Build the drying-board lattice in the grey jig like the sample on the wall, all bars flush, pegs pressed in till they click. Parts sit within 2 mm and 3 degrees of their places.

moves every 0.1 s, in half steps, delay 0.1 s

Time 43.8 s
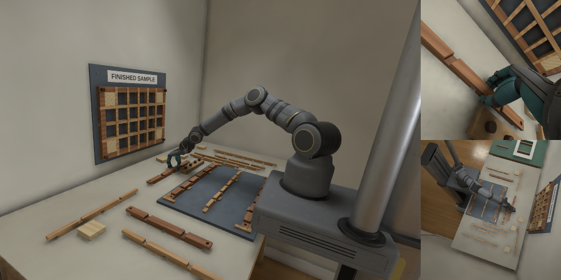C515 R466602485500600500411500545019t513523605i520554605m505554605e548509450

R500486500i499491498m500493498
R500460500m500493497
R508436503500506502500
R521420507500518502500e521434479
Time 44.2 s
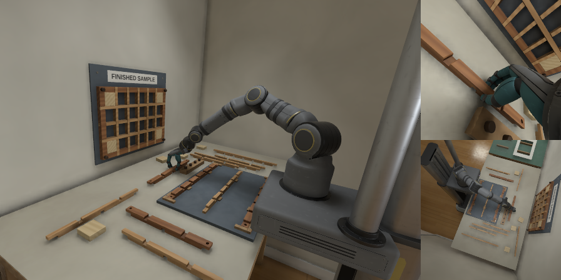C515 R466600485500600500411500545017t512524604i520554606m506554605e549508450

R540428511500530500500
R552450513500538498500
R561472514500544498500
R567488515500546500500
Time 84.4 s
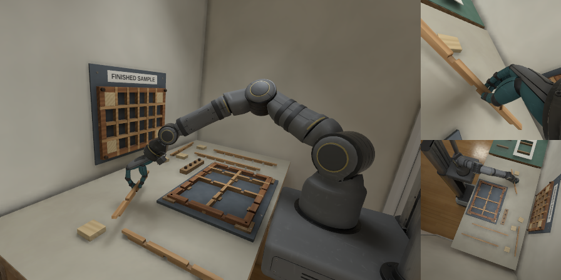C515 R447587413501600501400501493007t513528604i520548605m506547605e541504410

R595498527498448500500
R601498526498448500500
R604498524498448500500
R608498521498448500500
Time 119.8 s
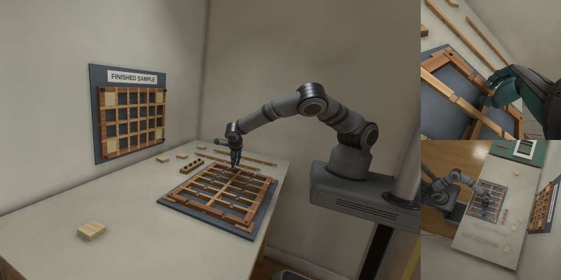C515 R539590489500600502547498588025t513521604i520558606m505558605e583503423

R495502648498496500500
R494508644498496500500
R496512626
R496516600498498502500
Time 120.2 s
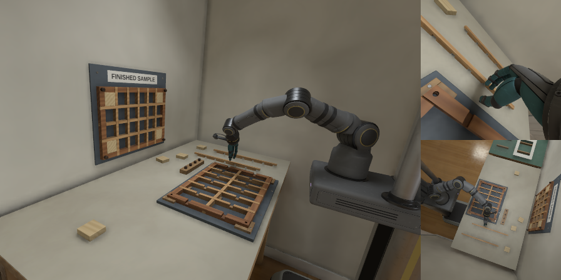C515 R538590512501600501545499589025t513521604i520558606m505558605e579508439

R497518565
R499520536
hold
hold
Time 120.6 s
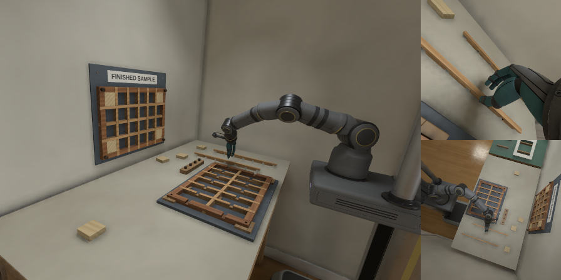C515 R538593526500600500545500590025t513521604i520558606m505558605e578514450

hold
hold
R500500500
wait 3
R500518500t500501500i500499500m500499500
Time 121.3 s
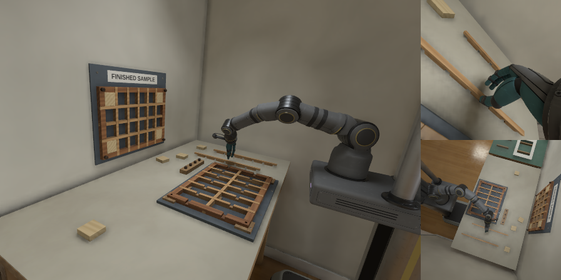C515 R537594526500600500544500590025t513521604i520558606m505558605e578515450

R500536500t500505499i499497499
R500544500498500498500t500503500i500497500
R498536502t500504500i500495500m500496500
R500522502t500503500
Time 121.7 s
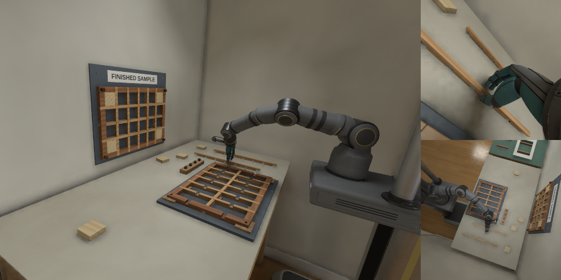C515 R537599526500600500544500590020t513524604i520555605m505557605e578518451

Rt500503500i500495500m500496500
R500504500t500504500i500495500m500496500
Ri500495500m500496500
Rt500504500i500496500m500496500
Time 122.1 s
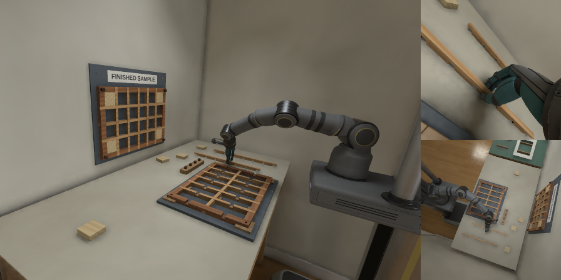C515 R537601526500600499544500590011t513527604i520550606m505552605e578520452

Rt500499500i499500499m500496500
hold
Rt500507498i499495498m500498499
R502486500t501515496i499492498m500497498
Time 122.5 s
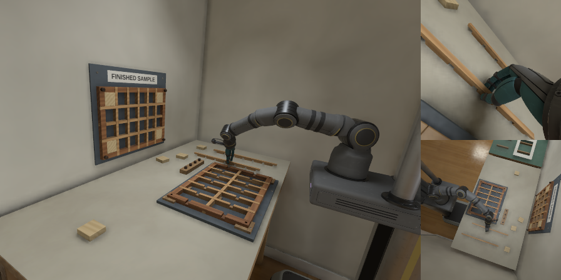C515 R537601526500600499544501590010t513526605i520549605m505549605e578520452

R502460500t502519494i499490498m499495497
R503434490502492500500t502517494m499494497
R504418471502482500500i498490496m499492496
R507426449500470500500
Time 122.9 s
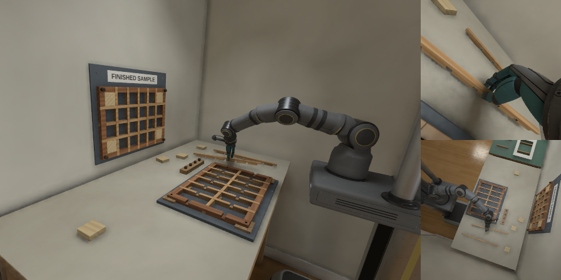C515 R537595525500600500543500590007t513529604i521548606m505549605e578516450

R508448428500462500500m500493497
R511472418500456500500
R512488411500454500500
R512496411500452500500
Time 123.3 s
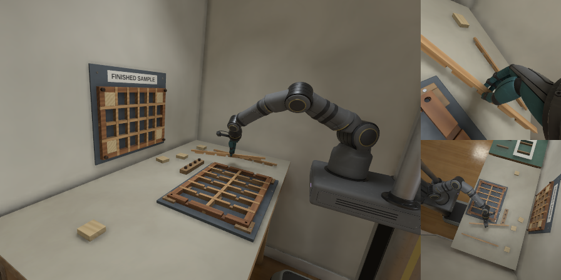C515 R538587514500600500523500597007t513529604i521548605m505549605e581502440

R512498411500452500500
R510500412498452500500
R510500412498454500500
R510500412500454500500
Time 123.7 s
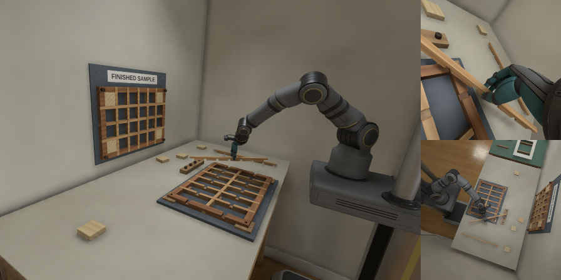C515 R540586500499600500496500600007t513529604i521548605m505549605e587493429

R512500413500452500500
R512500411500452500500
R512500413498452500500
R510498412498452500500
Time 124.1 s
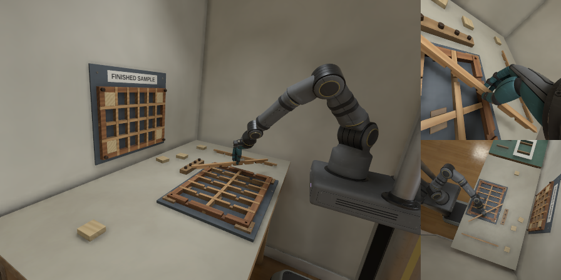C515 R542587485499600501470499595007t513529604i521548605m505549605e593488422

R510500414498452500500
R510500412500452500500
R510500414500452500500
R510500412500452500500
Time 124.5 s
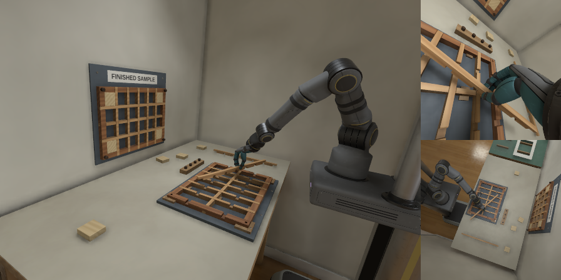C515 R543587471499600500445499584007t513529604i521548605m505549605e600483416

R510500414498452500500t504516494i497489496
R510502414498454500500
R510504414498454500500
R511508420500456500500
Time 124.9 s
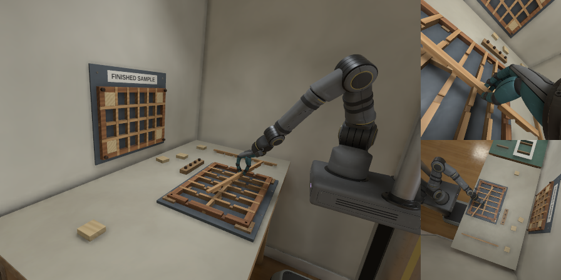C515 R545587457499600500425499566007t513529604i520548606m505549605e606481411

R509514432500462500500
R507518451500472498500
R504520469498484498500
R502516486498492500500
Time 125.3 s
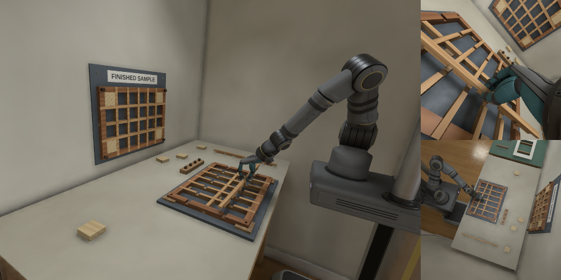C515 R546589446499600500413499550007t513529604i520548606m505549605e610480408

hold
hold
hold
hold
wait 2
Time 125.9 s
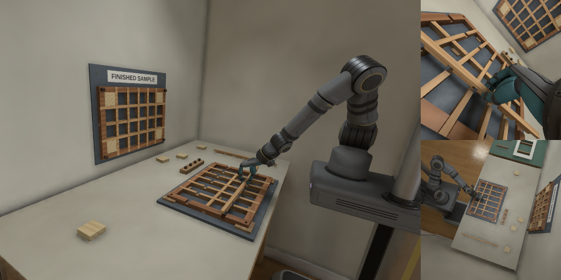C515 R546591444499600499412499548007t514529604i520548606m505549605e609482407

hold
R501510504500500502500
R499520504503500506500
R499524504
R499518504504500501500
R500510502504494499500t502516494m500495498
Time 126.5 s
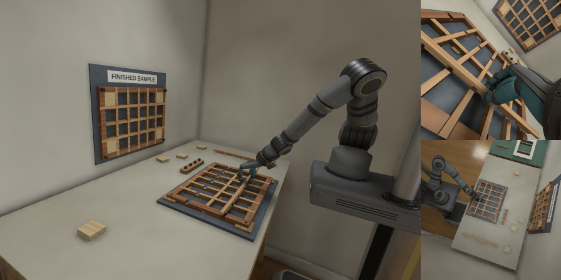C515 R546593445497600500412497548007t514529604i520548606m505549605e607485403

R500506502504490499500
R500504500504486499500
R500504502502486500500
R500506502498492500500
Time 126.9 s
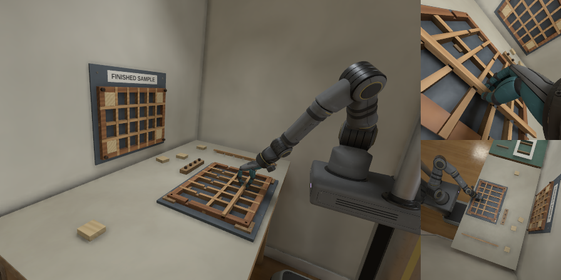C515 R546595445497600502410496544007t513529604i520548606m506549605e607487402

R501510504494500503500
R501514504492504503500
R501514504490506503500
R501514504490506503500
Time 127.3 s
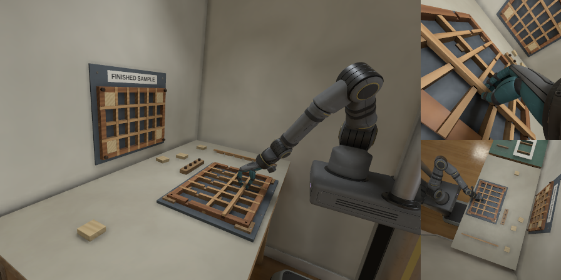C515 R546596445496600500409496542007t514529604i520548606m506549605e605487403

R501512504490504503500e488512498
R500510502494502503500e491512495
hold
hold
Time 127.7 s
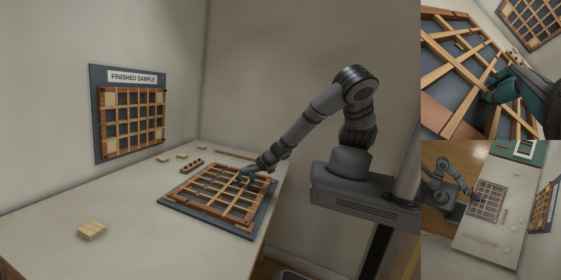C515 R546598445494600496410497544007t513529604i520548606m506549605e603489403

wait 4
R500502502500502500500t501508498i499494498m499497499
R500504502t500499500i500499500m500499500
Ri500501500m500501500
R502502502t500499500i500502500m500502500
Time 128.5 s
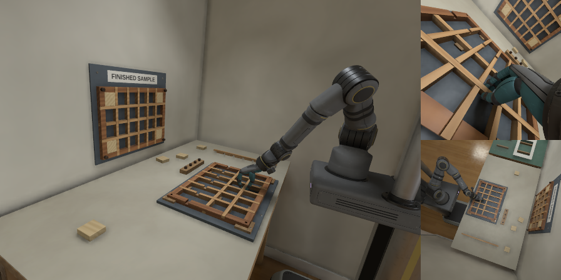C515 R546598445494600496411496545008t513528605i520548606m506549605e603490403

R502498502t500499500i500502500m500503500
R500490502t500498500i500503500m500503500
R501470510500504500500t500496500i500506500m500504500
R503452522500510500500t500499500i500503500m500501500
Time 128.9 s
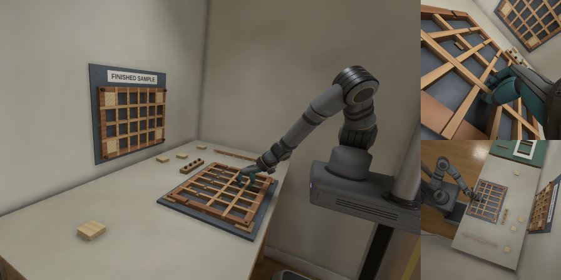C515 R546598445494600496411496545013t513526605i520551606m506552605e603489403

R512448553500522500500t500495500i500506499m500505500
R518460584500536498500
R521476608500546498500t500497500
R523488618502550498500i500501500
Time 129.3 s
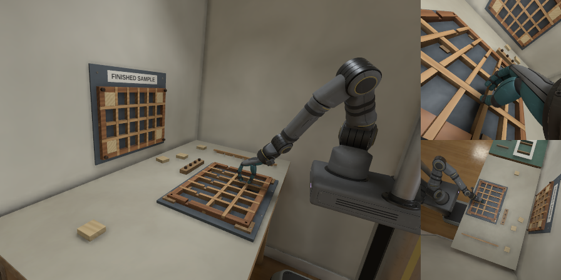C515 R547591451493600496416496554023t513522605i520557605m506556605e606483408

R523496620502550498500
R525498620501552496500
R525500620499552496500
R525498620500552498500
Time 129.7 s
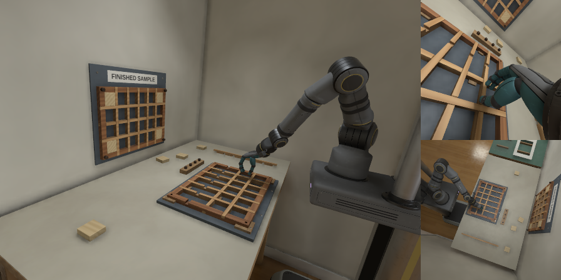C515 R551590470494600498434497575025t513521605i520558605m506558605e602483414

R525500620502552498500
R525500620502552498500
R523500620502550498500
R523498622500550498500
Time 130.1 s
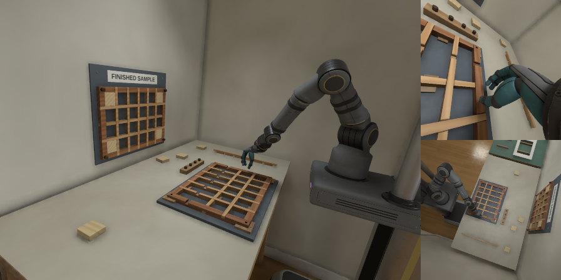C515 R555590489495600500458498591025t513521605i520558605m506558605e596484423

R525498620500550498500
R525500620499552496500
R525500620499552496500e474526576
R525500620500552498500e479530580
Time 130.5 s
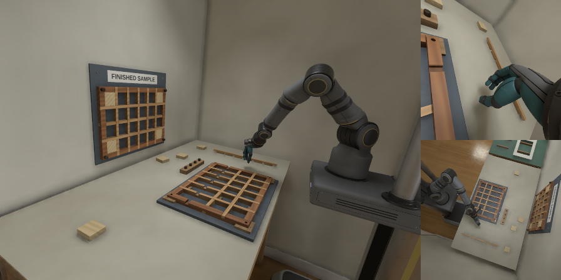C515 R559590509497600501486499599025t513521605i520558605m506558605e591487434

R525500620500552498500
R525500620500550498500
R523502620500550498500
R522506616500550498500
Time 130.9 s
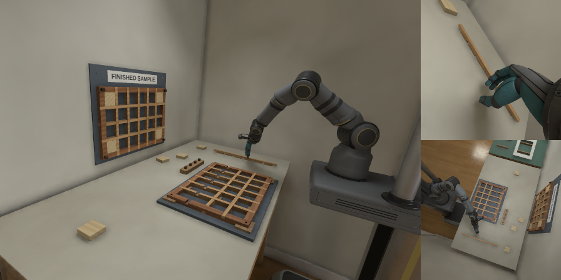C515 R563590528499600501515500599025t513521605i520558605m506558605e588493447

R521512602500544498500
R518516582500536500500
R512518555500524500500
R506518531
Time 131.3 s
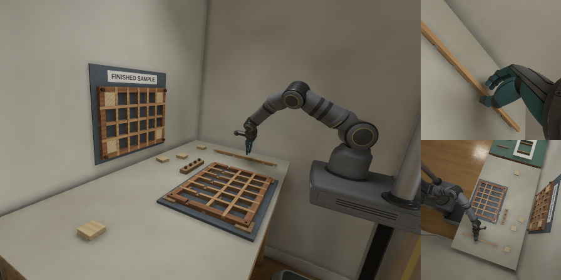C515 R566592545500600500540500592025t513521605i520558605m506558605e586502460

R504514514
hold
hold
hold
